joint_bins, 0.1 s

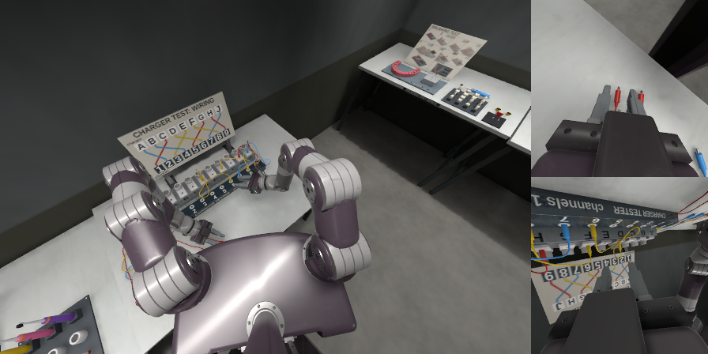R joints -8 45 61 66 -61 -64 -173, 464 48 154, 37 85 -38, -92 40 0, 32. L joints 27 77 12 109 -127 -33 -19, 233 168 51, -30 -65 -70, -91 42 0, 32. Torso joints 847. Base. Camera 11 -9 909, 52 -8 -85, -15 -99 0

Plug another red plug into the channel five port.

128 128 128 128 128 128 128 87 128 132 129 124 130 129 126 87 128 128 128 128
